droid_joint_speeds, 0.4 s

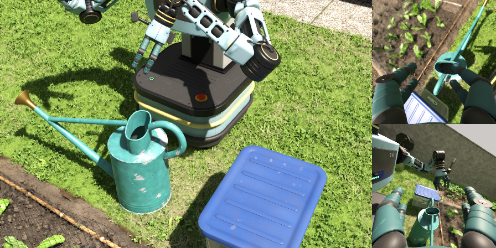R joints 8 44 28 125 135 -85 27, 338 -204 677, 5 100 -7, 90 -2 43, 112, tips 19 -66 131, 19 66 131, -19 66 131, -19 -66 131. L joints 67 44 -42 130 67 -102 99, 458 121 583, 53 -23 -81, -76 -55 -34, 66, tips 19 41 131, 19 -41 131, -19 -41 131, -19 41 131. Torso joints 161. Camera 1301 871 1310, -62 -44 -65, -56 83 -3

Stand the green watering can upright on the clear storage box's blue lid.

[0.00, 0.00, 0.00, 0.00, 0.00, 0.00, 0.00, 0.00, 0.000, 0.000, 0.000, 0.000, 0.000, 0.000, 0.000, 0.000, 0.000, 0.000, 0.000, 0.000, 0.41, -0.55, -0.90, -0.49, -0.07, 0.01, -0.03, 0.41, 0.000, 0.000, 0.000, 0.000, 0.000, 0.000, 0.000, 0.000, 0.000, 0.000, 0.000, 0.000, 0.000]
